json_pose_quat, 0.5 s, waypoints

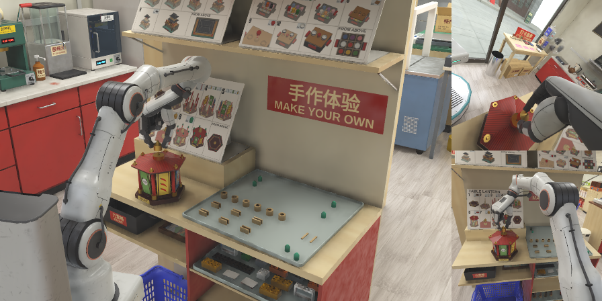R 634 5 200, -1 1 -100, -17 99 1, 12, tips 22 43 176, 22 89 178, 9 64 89, -14 61 79, -31 59 72. Base. Camera -814 -572 831, 90 21 -39, 22 -97 0
{"arm": {"position": [0.634, 0.005, 0.200], "rotation": [0.004, 0.086, -0.996, -0.005], "gripper": 0.012, "thumb": [0.022, 0.043, 0.176], "index": [0.022, 0.089, 0.178], "middle": [0.009, 0.064, 0.089], "ring": [-0.014, 0.061, 0.079], "little": [-0.031, 0.059, 0.072]}, "base": [0.000, 0.000, 0.000]}

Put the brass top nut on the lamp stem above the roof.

{"arm": {"position": [0.633, 0.006, 0.191], "gripper": 0.000, "thumb": [0.023, 0.059, 0.172], "index": [0.024, 0.075, 0.173], "middle": [0.009, 0.063, 0.090], "little": [-0.030, 0.059, 0.073]}}
